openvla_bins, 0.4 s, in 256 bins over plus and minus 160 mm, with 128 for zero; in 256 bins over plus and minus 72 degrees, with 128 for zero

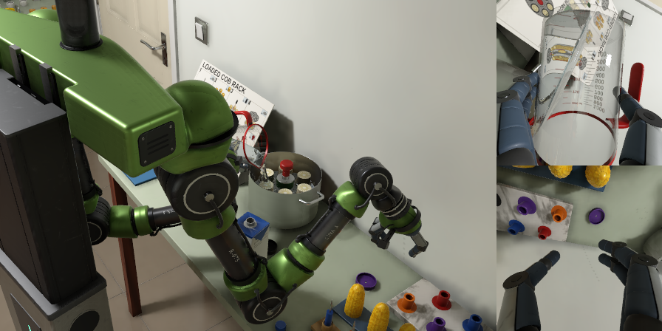R 348 186 1216, 16 61 77, -83 -34 44, 58, tips 0 -38 146, 12 36 147, -12 37 146. L -30 -60 1534, 24 -45 86, -26 -89 -39, 111, tips 0 60 146, 12 -65 147, -12 -71 147. Base. Camera 1902, 3 -82 -57

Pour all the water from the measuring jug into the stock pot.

128 128 128 128 128 128 118 128 128 128 128 128 128 128 128 128 129 127 127 131 125 132 194 128 128 128 128 129 128 128 127 128 128 128 128
